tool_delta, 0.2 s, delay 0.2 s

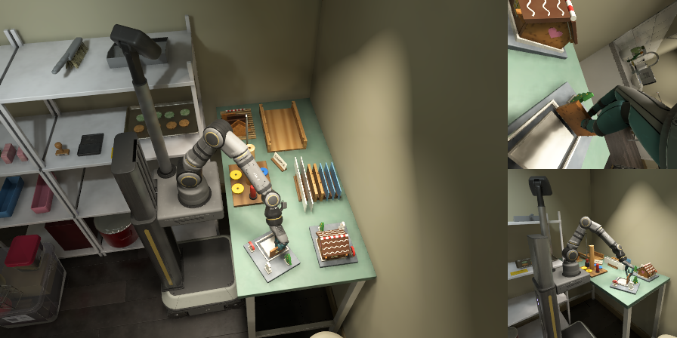R 82 1310 692, -19 97 -12, 52 0 -85, 0, tips 13 31 104, 14 47 105, 5 37 56. Base. Camera 2243, -1 77 64, 100 1 0

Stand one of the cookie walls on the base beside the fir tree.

R501498500500500501500t501507498i501493498m500500501 B500500500
